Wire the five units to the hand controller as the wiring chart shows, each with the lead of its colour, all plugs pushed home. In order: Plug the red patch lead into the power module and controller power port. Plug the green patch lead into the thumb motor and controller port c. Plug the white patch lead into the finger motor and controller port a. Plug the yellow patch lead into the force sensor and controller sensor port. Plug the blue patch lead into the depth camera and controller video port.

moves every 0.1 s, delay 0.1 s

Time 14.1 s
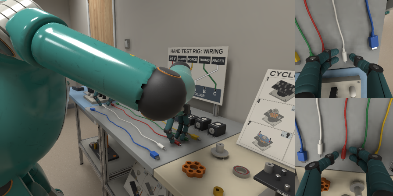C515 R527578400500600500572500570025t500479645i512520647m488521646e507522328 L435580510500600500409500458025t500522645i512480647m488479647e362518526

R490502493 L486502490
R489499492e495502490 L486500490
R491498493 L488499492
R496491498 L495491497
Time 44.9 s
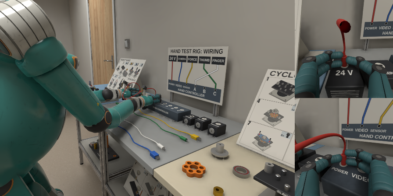C515 R513568510556500583583492444007t500487629i512511630m488512630e458558391 L487571545582506557556509418007t500513629i512489630m488489630e370566482

R493493476501494497500t500496500i500505500 L483491489498505503500i500496501m500496501e468487525
R497491470502489495500t500499500m500501500 L483488488495510507500t500501500
R502491462500484492500 L482490486493515512500e460454560
R504489458497480488500 L482490486492518515500e465440561
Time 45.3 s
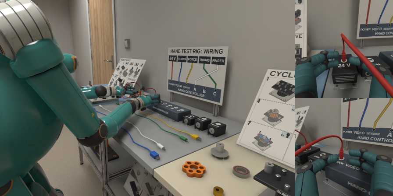C515 R509565499549497587587490451022t500480629i512519631m488519631e459565377 L479567540585511551550509414021t500520630i512481631m488481631e357561492

R506491457493480487500 L484492488493519517500e475432557
R508493459490482488500i500499500 L486493489495518517500e485428549
R510496461488483488500 L487495491495518516500e494426542
R509494467487485489500 L489495493496516515500
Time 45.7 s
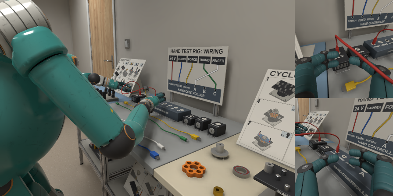C515 R511561481523500597593470479021t500480630i512519631m488519631e485555351 L472564535590536526524508403021t500520629i512481631m488481631e345534516

R508497471486487490500 L491497495497513513500
R509495473487489490500 L492496497498512512500e513437518
R508497474486490491500 L492498496499513512500e515444512
R508497476486490491500 L492497498500512511500
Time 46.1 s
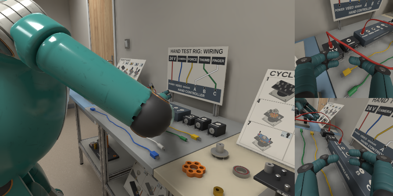C515 R514559468505517598588454504021t500480630i512518631m488519631e504532338 L468562532584554505502506400021t500520629i512482631m488481631e348505527

R508498477485491491500 L492497498500510511500
R507500476484491492500 L493499496500511512500
R509497472482491491500 L493499494501514513500
R510498467478492490500e509428504 L492499493502516515500
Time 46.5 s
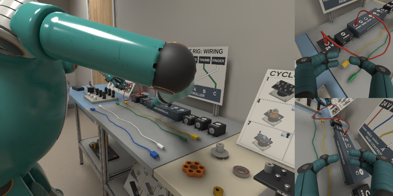C515 R517559457495538592580446527021t500480630i512518631m488519631e513508335 L464561531574567493485506401021t500520629i512481631m488481631e352491529

R512498463475493490500e504428507 L491499493504518517500
R514500459472495491500e498436508 L491500493506520518500
R516501456470497492500 L491502492508522519500
R517502455469500494500 L490503493511523520500
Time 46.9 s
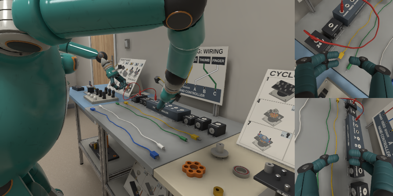C515 R522559440495569572568449553021t500480630i512518631m488519631e515479336 L460561527552583480458504409021t500520629i512482631m488481631e358490530

R516507454469503496500 L490508492513523520500
R516509456469505498500 L491510493515523519500
R515512461471507500500 L492511493515522517500
R512514471475508501500 L494513494513519513500
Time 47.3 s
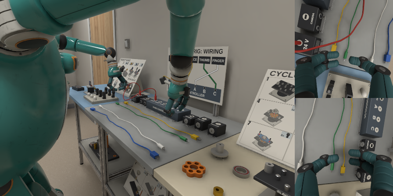C515 R530561419502593536568473568021t500480630i512518631m488518631e512464340 L455564524519597484428502430021t500520629i512482631m488481631e371490531

R508516479479508502500e504505522 L496516496511515509500
R505519487484507503500 L497518497508510506500
R503518493489506503500 L499517498505506503500
R501511497495503502500 L499510499
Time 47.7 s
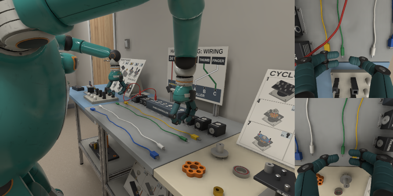C515 R534568408501600505576496565021t500480630i512518631m488519631e514466349 L452570522501600498414500449021t500520629i512482631m488481631e379492530

hold
R499500500500500500500 L500500500
hold
hold
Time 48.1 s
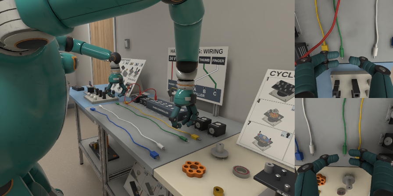C515 R534571407500600500578500562021t500480630i512518631m488519631e514468351 L452572522501600500413500451021t500520629i512482631m488481631e380493530

hold
hold
hold
hold
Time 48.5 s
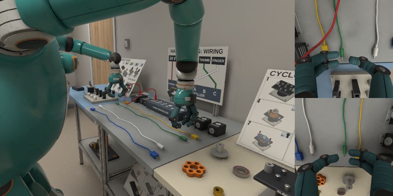C515 R534571407500600500578500562021t500480630i512518631m488519631e514468351 L452573522500600500413500451021t500520629i512482631m488481631e380493530

hold
hold
R499511501500498500500t500501500 L500511500m500501500
R498520501500496500500 L501521500
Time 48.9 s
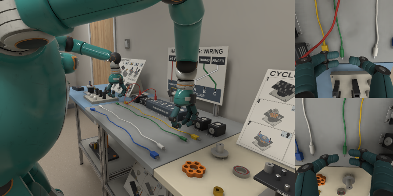C515 R534571407500600500578500563021t500480630i512518631m488519631e514468351 L452573522501600500413500451021t500520629i512482631m488481631e380493530

R498522501 L501523500
R499517501 L502518501
R499514500 L500515500
R499512499 L500511500
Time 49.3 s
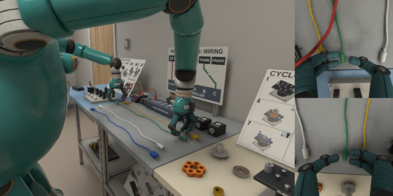C515 R533579408500600500576500565020t500481629i512518631m488519631e515473354 L453581522500600500413500451020t500520629i512481631m488482631e382498529

R500507500501500500500 L500506500
L500503500
hold
hold
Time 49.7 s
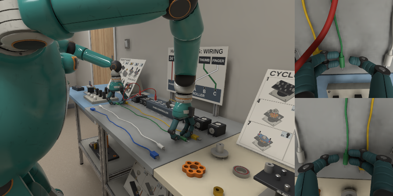C515 R533583407499600501576500565020t500481629i512518631m488519631e516475354 L453585522500600500413500451020t500520629i512482631m488482631e382500529

R497501499 L499502499
R496503498 L498504498e500498500
R497504498
R498504498 L499501500
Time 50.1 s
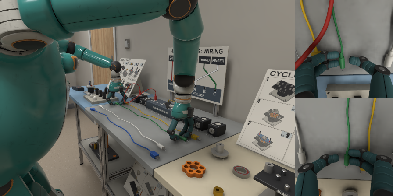C515 R532583407500600501576500565020t500481629i512518631m488519631e516475354 L452585522501600500413500451020t500520629i512482631m488482631e382499529

hold
hold
Lm500499500
Li500501500
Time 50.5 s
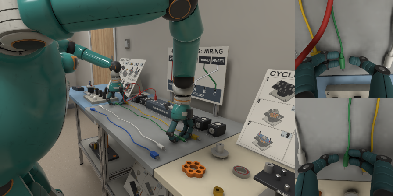C515 R532584407499600501576500565020t500481629i512518631m488518631e516475354 L452585522501600500413501451020t500520629i512482631m488482631e382499529

hold
hold
hold
R500502500
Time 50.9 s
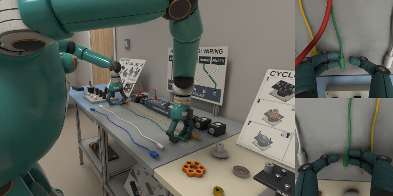C515 R532584407499600501576500565020t500481629i512518631m488518631e516475354 L452585522501600500413500451020t500519629i512482631m488482630e382499529

R500503500 Lt500499501
R500504501
R500500500 L500500500
hold
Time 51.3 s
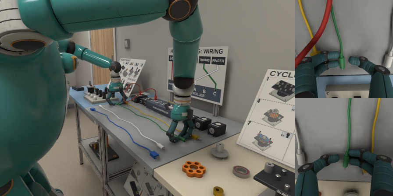C515 R532584407500600501576500565019t500481629i512518630m488518630e516476354 L452585522500600500413500451019t500519629i512482631m488482630e382499529

hold
Li500499500
Lt500501500
Rt500499500
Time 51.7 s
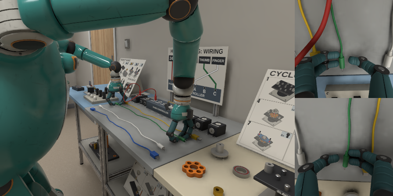C515 R532584407499600501576500565019t500481629i512518631m488518630e516476354 L452585522500600500413500451019t500518630i512482631m488482630e382499529

hold
Rt500502500i500498500m500498500 Lt500498500i500503500m500502500
R501501501500501500500t500505500i500495500m500495500 L501501500t500495500i500505500m500505500
R501501501499503500500 L502501501
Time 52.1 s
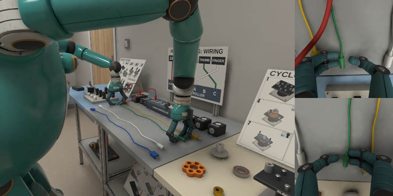C515 R532584407499600501576500565020t500481629i512518631m488518630e516476354 L452585522500600500413500451020t500519629i512482631m488482630e382499529

R501501500499503500500t500504500i500495500m500495500 L502501500499500500500t500496500i500505500m500505500
Rt500503500i500495500m500495500 L501501500t500497500i500505500m500505500
Rt500503500i500495500 Li500505500m500505500
Rt500498500i500500501m500500501 Lt500502500i500501500m500500501
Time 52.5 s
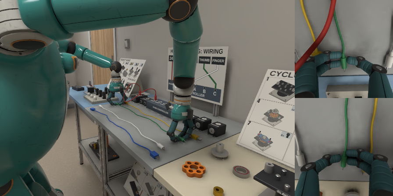C515 R532584407500600500578500563009t500486629i512512630m488512630e516476355 L453585522501600499413500451009t500514629i512488631m488487630e383499529

Rt500503498i500497499m500497499 Lt500498498i500502499m500502499
Rt500508495i500493496m500493496 Lt500491495i500507496m500507496
Rt500513492i500489494m500489494 Lt500487492i500511494m500510494
Rt500512493 Lt500488493m500510495
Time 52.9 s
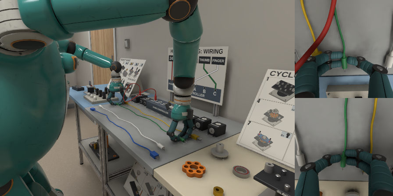C515 R532584407500600500578500563007t500486629i512510630m488511630e516476355 L453586522501600499413500451007t500514629i512489630m488489630e383499529

R500501500
hold
hold
R500489501501502501500 L505487493499504495500m500510495
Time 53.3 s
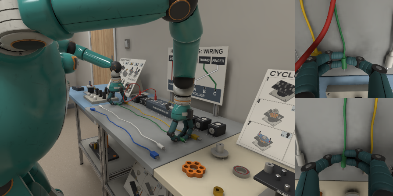C515 R532585407500600500578500563005t500488628i512509630m488510630e516476355 L453586522501600499413500451005t500512628i512490630m488489630e383499529

R501477502503504502500 L511472485498508490500
R504468504508509504500 L519461478496510483500
R505468504513514507500 L524460473493512478500
R507468506517518509500 L530462470490512474500
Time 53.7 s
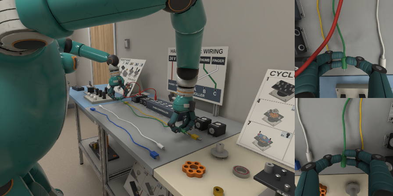C515 R533576408497600506582499557005t500488628i512509630m488510630e515472349 L458575516515599495409512459004t500512628i512491630m488490630e378495530

R509470508520521509500e494496466 L536465468488511472500
R511475509521522507500 L539470468487508471500e491507500
R512478510522522505500 L540474468485505471500
R511482510523523503500 L540478469483502472500
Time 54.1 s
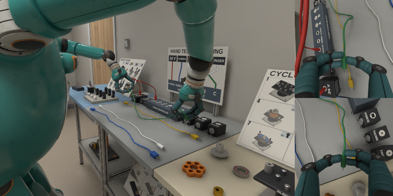C515 R537562413492591540597497525005t500488628i512509630m488510630e513471334 L476558501555579473417547469005t500512628i512491630m488490630e372496530

R511487510523523501500 L540484471481499473500
R511489511522521499500 L539488474479495474500
R511491511521520497500 L536491476478493476500
R511493511519519495500 L535494477477490478500
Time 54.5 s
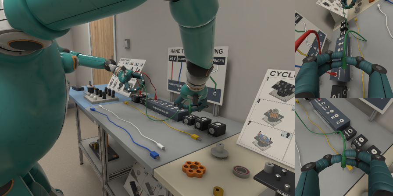C515 R542556418510573568599495491005t500488628i512509630m488510630e510473323 L494550488581542458441564450005t500512628i512491630m488490630e374511528

R510494511518518494500 L534496478475487480500
R510495512518517493500e506493520 L534498480474485483500
R512497511517518492500e508505520 L534500480475484485500
R513500511515518491500e509517518 L534502479477483488500
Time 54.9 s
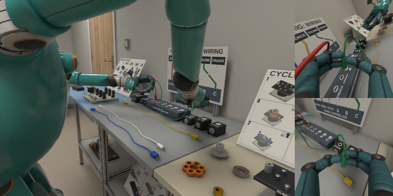C515 R547553423535550579593493463005t500488628i512509630m488510630e510470327 L510548479595502468471552420005t500512628i512491630m488490630e379539514

R513500512514518490500e510524519 L534502481479483491500
R515503514515519488500e511531528 L537506481479482495500e532534430
R517507518516521485500 L544512479478479498500e541522425
R520507519515521484500 L546514480481479502500e545505433
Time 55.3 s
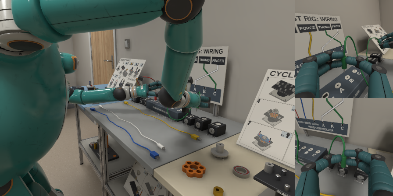C515 R555553429563525573577491437005t500488628i512509630m488510630e515479337 L526549471599485497500525403005t500512629i512491630m488490630e391561485

R520512518512519486500 L543519482485481506500e545492447
R518512517509514489500 L536522487491486509500
R515512514505507494500 L528522493498492509500
R511510509502503497500 L518517498501497507500
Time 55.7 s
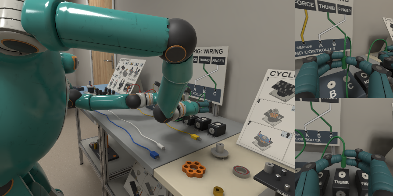C515 R563557436581501558558490419005t500488628i512509630m488510630e516498355 L543558465597495523523509403005t500512629i512491630m488490630e410559462

R505504504500501499500e499509502
L501502499
L500500499
R500500500
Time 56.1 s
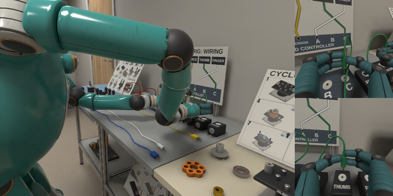C515 R565559438582500557557490418005t500488628i512509630m488510630e516502357 L545561465597499524524511404005t500512629i512491630m488490630e414556460

hold
hold
hold
R499505500 L500503500499500500500
